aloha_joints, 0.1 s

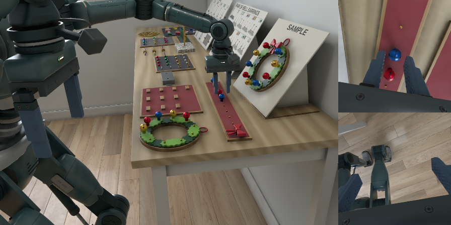R joints 115 79 -88 136 -67 105 -120, 281 -289 1044, 0 0 -100, 0 -100 0, 110. L joints 92 46 -108 73 96 -75 -56, 551 331 852, 0 0 -100, -99 -15 0, 31. Torso joints 359. Base. Camera 503 -670 1253, -13 89 -43, 99 11 -7
[1.608, 0.800, -1.882, 1.267, 1.677, -1.306, -0.972, 0.28, 2.009, 1.377, -1.532, 2.371, -1.166, 1.829, -2.092, 1.00, 0.359, 0.000, 0.000, 0.000]

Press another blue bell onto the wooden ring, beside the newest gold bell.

[1.573, 0.793, -1.881, 1.252, 1.665, -1.276, -0.975, 0.28, 2.009, 1.378, -1.531, 2.371, -1.165, 1.829, -2.093, 1.00, 0.359, 0.000, 0.000, 0.000]
